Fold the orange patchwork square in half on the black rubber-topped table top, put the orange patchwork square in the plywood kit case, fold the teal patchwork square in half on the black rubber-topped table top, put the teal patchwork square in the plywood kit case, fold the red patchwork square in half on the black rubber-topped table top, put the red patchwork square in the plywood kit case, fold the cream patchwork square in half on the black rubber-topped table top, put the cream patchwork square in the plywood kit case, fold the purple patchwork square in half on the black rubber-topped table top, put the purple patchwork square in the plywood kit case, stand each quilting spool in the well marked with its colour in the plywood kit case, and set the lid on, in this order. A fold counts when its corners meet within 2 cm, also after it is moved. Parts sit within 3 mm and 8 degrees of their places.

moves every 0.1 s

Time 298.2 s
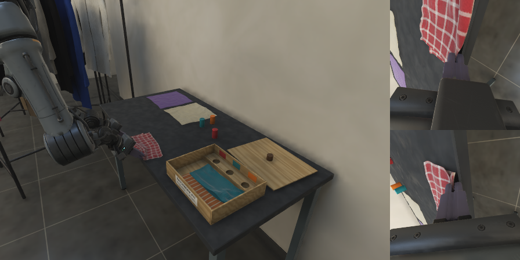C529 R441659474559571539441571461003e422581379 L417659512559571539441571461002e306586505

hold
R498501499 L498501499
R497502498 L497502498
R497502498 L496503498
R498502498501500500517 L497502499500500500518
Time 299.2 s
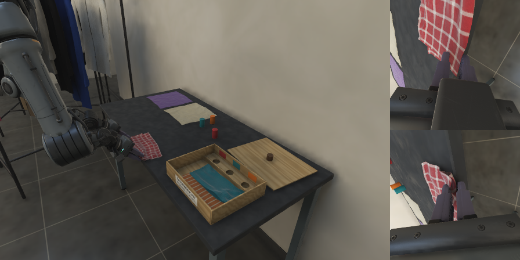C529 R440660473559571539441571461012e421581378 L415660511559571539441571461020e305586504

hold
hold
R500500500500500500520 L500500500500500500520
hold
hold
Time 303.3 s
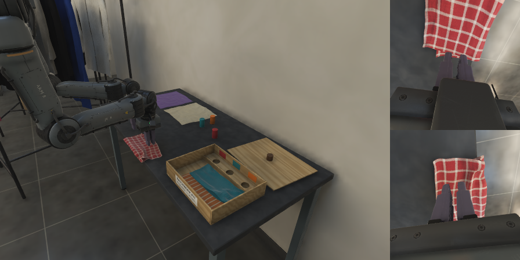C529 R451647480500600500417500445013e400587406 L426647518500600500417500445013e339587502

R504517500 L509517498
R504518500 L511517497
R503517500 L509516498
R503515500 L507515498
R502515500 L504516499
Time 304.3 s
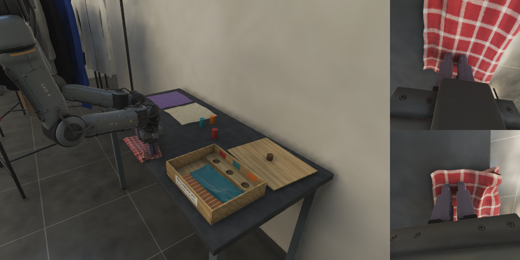C529 R453661481500600500417500445012e404587407 L431661516500600500417500445013e347585496

R499502501500499500500 L498502500500499500500
L496502500500498500500
R498502502500498500500 L493502500500498500500
R496502503500497500500 L491502500500497501500
R496502503501496500500 L490502499499497501500
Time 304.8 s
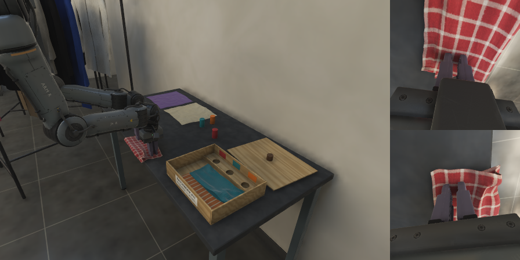C529 R453661481501600500419500442012e404587407 L430661516500600500419500442013e345586496

R495502503501496501500 L489502499499497501500
R494502503500497501500 L488502499500497501500
R494502503500497500500 L489502500500496500500
R495502503500497500500 L489502500500496500500
R495502502500497501500 L490502499500497501500
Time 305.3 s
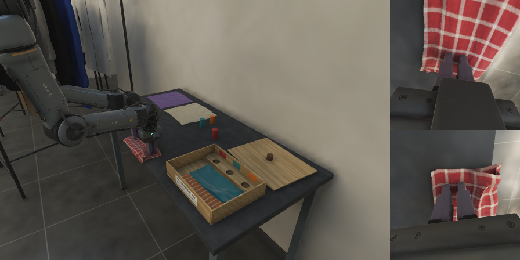C529 R451661483501600500422500437013e404587408 L425661516501600500423501437013e341587495

R495502502500497501500 L491502500500498501500
R495501502 L492501500500498501500
R496497501 L494497500
R497493500 L496492500
R500489500500499500500 L499489500
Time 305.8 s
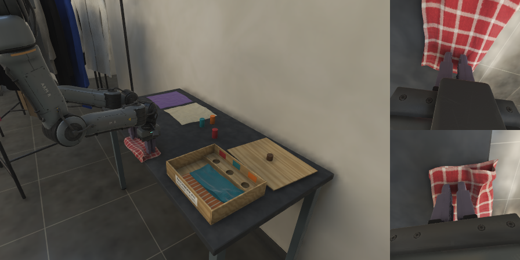C529 R450659483500600500424500435013e404587408 L423659516500600500424500435013e339587496

R501488500 L501489499
R501491500500501500500 L501491501500501500500
R500494500500503500500 L501493502500503500500
R501494499500504500500 L502493501500504500500
R502492498500505500500 L502492501500505500500
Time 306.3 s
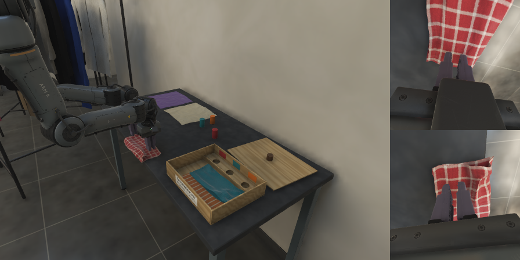C529 R450654483500600500421500438013e402587407 L424654516500600500421500439013e338587498

R502492498500505500500 L502492502500505500500
R501492499500504500500 L502492502500504500500
R501493499500504500500 L502493502500504500500
R501495499500504500500 L502495501500503500500
R500497499 L501497500499502500500
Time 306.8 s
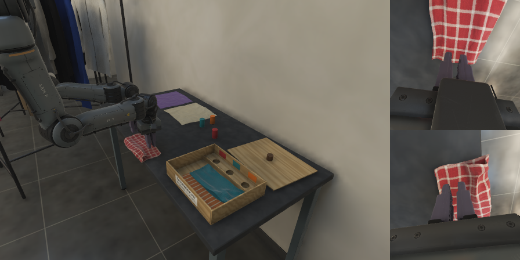C529 R451650482500600500417500445013e401587407 L424650517500600500417500444013e338587500

L500499500
R500500500 L500500500500500500500
hold
R500499499500500499509 L500499500501500499509
R496496496503500495500 L497496498504500495500
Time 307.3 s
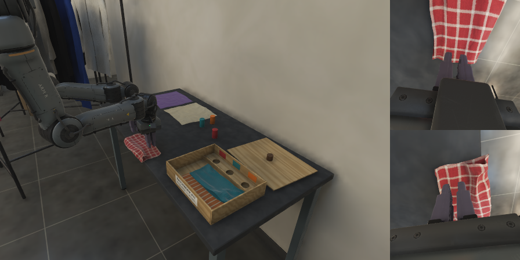C529 R451650482502600501417502445013e401587407 L425650517502600501417502445013e338587500

R491492491507500490517 L493492496507500490517
R487490489508500488500 L489490493508500488500e469502502
R487489490508500488528 L490490493508500488527e469501503
R489492492509500487500 L492494494508500487500
R487498493510499486514 L489498493509500486513
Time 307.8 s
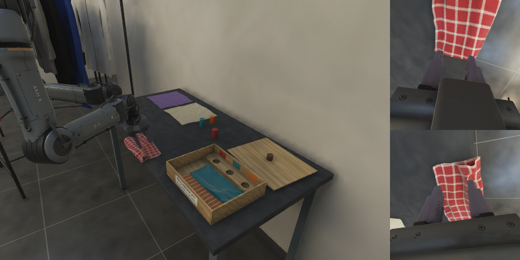C529 R444645477525595516420530448047e405586383 L420645514525595517420530447046e321588502

R486501492509499487500 L487500490509500486500
R487501492509500488503e551479479 L488501491509500487504
R488505494509500487500e544482495 L489505494509500487500
R488512492509500487505e529489508 L489510494509500487504
R487515491509500487500e514497514 L488513493509500486500
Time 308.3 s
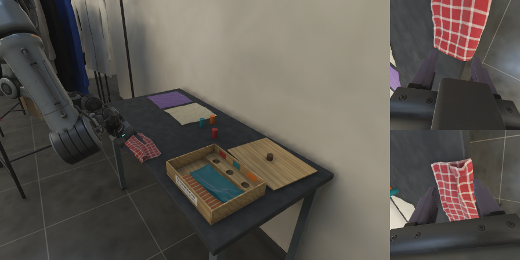C529 R438648472548582532432557455058e430577374 L413648510548582532432557455058e305586503

R488515491509500486500 L488514492509500486500
R494513495508500487500 L493514496508500487500
R500513500506500489500 L500513500507500490500
R505513503505501491500 L505513503506501491500
R505514503505501492500 L507513504505500491500
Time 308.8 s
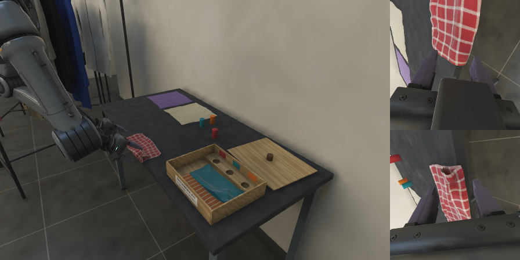C529 R436655471562566541445575463058e426580381 L411655508562566541445575464058e300585501

R505512504504500494500 L506511504503500494500
R506509504 L507508504
R508507505 L508507505
R509507505 L508507505
R505505503 L505505504
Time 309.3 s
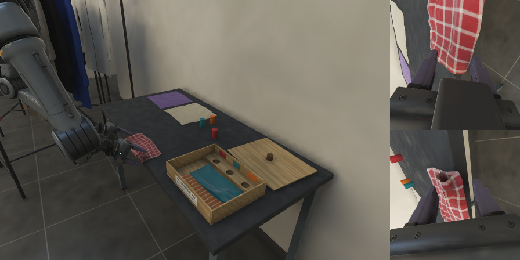C529 R440661474566561544449579466058e424581384 L415660511566562543449579466058e304586501

hold
hold
R500500500
hold
R501500501500500500497 L501501500
R503501502 L503504502
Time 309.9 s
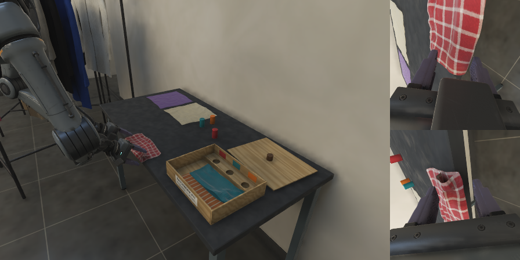C529 R441661474566561544449579466058e424581385 L416661511566562543448579466058e305586501

R504501503500500500493 L506506504
R505501503 L507505504
R504501503500500500484 L505502503501500500488
R501500501 L501498501
R499498500500500500473 L498495499500500500474
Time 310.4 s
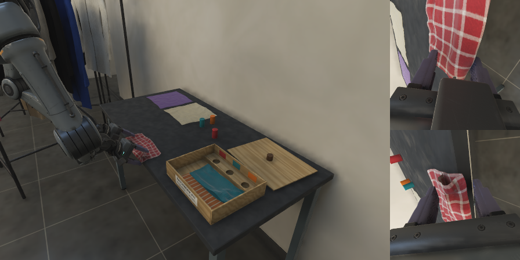C529 R443661475566561544449579466058e425581385 L418662513566562544449579466058e308586501

R497498498 L496495498
R497499498500500500460e503499500 L496496497500500500470
R497499498 L496497497
R498499498500500500490 L498497499500500500490
R497500498500500500490 L498500499500500500491
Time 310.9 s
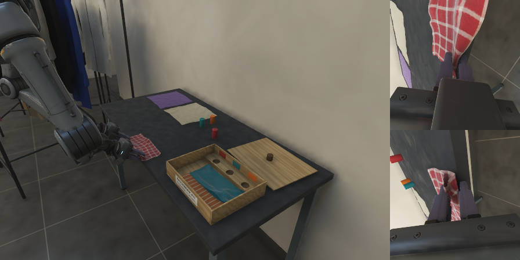C529 R441660474566561544449579466019e425581385 L416660511565562543448578466009e305586501

R498501498500500500491 L499501499500500500495
R499500499500500500491 L498501499500500500500
R500500500500500500491
R500500500500500500495 L500500500
hold
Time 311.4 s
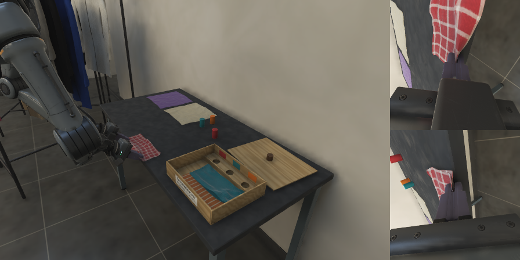C529 R440660474566561544449579466003e425581385 L415660511566562543448579466003e305586501

hold
hold
hold
hold
R501496501498500503500 L501495501498500502500
R502491502497500505500 L502490501497500505500
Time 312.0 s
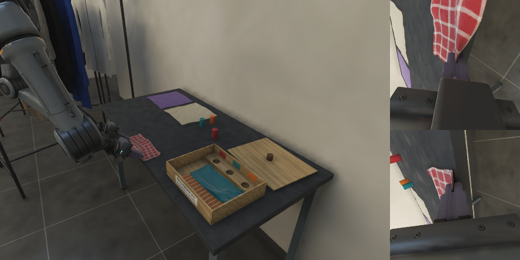C529 R441659474564564543447577465002e426581384 L416659512564564542447577465003e305586502

R504488502496500506500 L504488502497500506500
R504487502496500507500 L504488502496500506500
R506486504495500508500 L506486504494500508500
R508484507493500510500 L508484506493500510500
R510483507493500511500 L510483507493500511500
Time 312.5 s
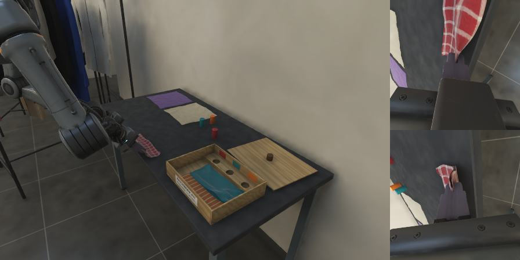C529 R444651477553577535436564457002e432577380 L419651514553577535436564457003e306586504

R510482507493500512500 L511483507493500512500
R510483508492500513500 L511483506492500512500
R511483509491500513500e472513499 L512483508491500513500
R512483509491499513500e460519511 L512483509491500513500
R514483508492499513500e451522526 L512484509492500513500
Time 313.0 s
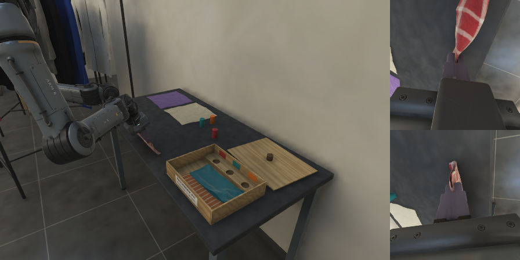C529 R450642481533592522424540449002e422581378 L425642518533592522423539449003e318588505

R514485506492500512500e451520540 L513485508492500513500
R515485507491501512500 L514485509492500513500
R516485509491500512500 L514485510492500513500
R516485510492500512500 L514485510492499512500
R513488509494500510500 L513488507493500510500
